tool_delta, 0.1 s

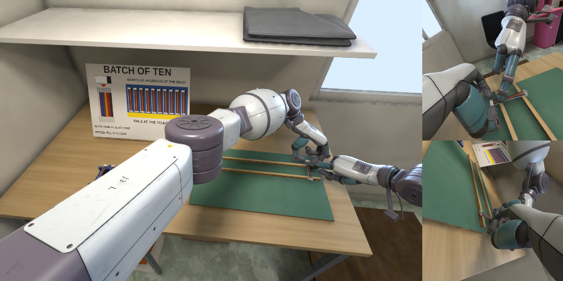R 437 613 426, 7 90 44, -75 -24 62, 0, tips 45 96 117, 40 137 149, 8 50 80. L 371 619 489, 0 95 -31, -99 5 14, 9, tips 24 -37 134, 26 -79 136, 9 -54 93. Base. Head 0 46. Camera 631, 0 71 70, 100 0 0

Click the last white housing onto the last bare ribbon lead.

R505493513507500496500t500500501i506485504m500500500 L497499501500503502494t500496500i501506500m500500500 B500500500
